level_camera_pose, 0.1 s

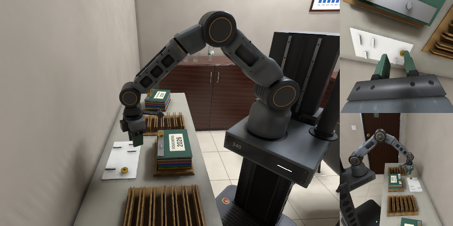R -135 439 618, 0 100 0, 48 0 -88, 35. Base. Camera 569, 0 46 89, 100 1 0
R466610405500600500548500412035 B500500500

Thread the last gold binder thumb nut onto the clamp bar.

R461614400500600500562500421035
